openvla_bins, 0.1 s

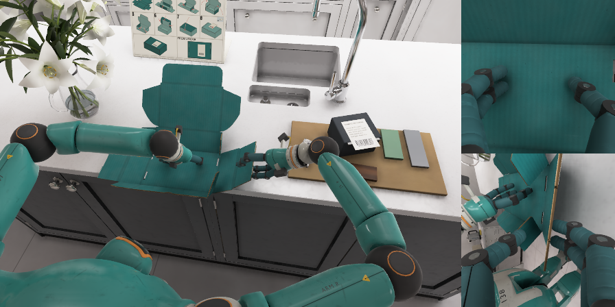R 46 41 885, -76 20 62, 63 43 64, 31, tips 0 -24 145, 12 24 147, -12 23 147. L -150 22 999, 7 19 98, 99 14 -10, 78, tips 0 48 145, 12 -47 146, -12 -47 146. Base. Camera 824, -5 -60 -80

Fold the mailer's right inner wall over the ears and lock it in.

121 119 127 128 126 129 60 128 128 128 128 128 128 128 128 128 128 128 128 128 128 128 160 128 128 128 128 128 128 128 128 128 128 128 128
